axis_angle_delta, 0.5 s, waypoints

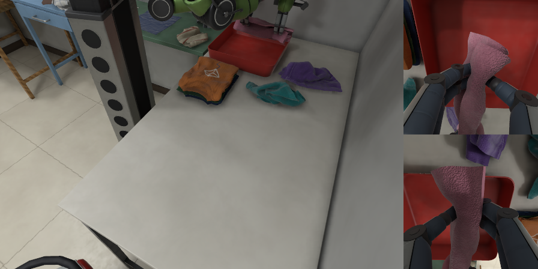R 487 299 175, 0 -1 -100, -16 -99 1, 8, tips 0 -23 144, 12 2 146, -12 2 146. L 343 354 174, 0 0 -100, 34 94 0, 7, tips 0 22 144, 12 -1 146, -12 -3 146. Base. Camera 364 -755 659, -13 64 -76, 98 20 0

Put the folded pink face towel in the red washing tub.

right position: -1.7 9.7 -1.1; rotation: 0.10 0.00 0.99 4.0; gripper: 0.1; thumb: 0.0 1.1 -0.3; index: 0.0 -1.0 -0.5; middle: 0.0 -0.7 -0.3
left position: -2.0 8.6 -1.1; rotation: 0.04 0.08 1.00 3.8; gripper: 0.0; thumb: 0.0 -1.1 -0.3; index: 0.0 0.9 -0.4; middle: 0.0 0.9 -0.4
base: 0.0 0.0 0.0
